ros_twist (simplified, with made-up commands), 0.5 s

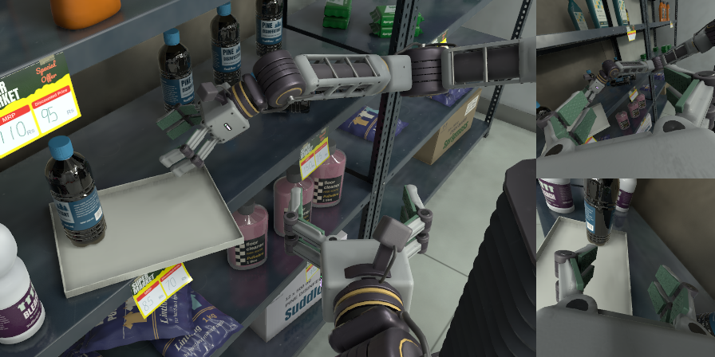R 797 -136 111, 83 21 -51, 28 -96 6, 92. L 502 165 276, 5 -100 -7, -100 -6 6, 112. Camera 563 618 698, 6 -76 -65, -100 -8 0

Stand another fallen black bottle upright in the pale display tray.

right_twist: {linear: {x: -0.088, y: -0.189, z: -0.012}, angular: {x: -0.31, y: 0.51, z: -0.32}}
right_gripper: {position: 0.092}
left_twist: {linear: {x: 0.000, y: 0.000, z: 0.000}, angular: {x: 0.00, y: 0.00, z: 0.00}}
left_gripper: {position: 0.112}
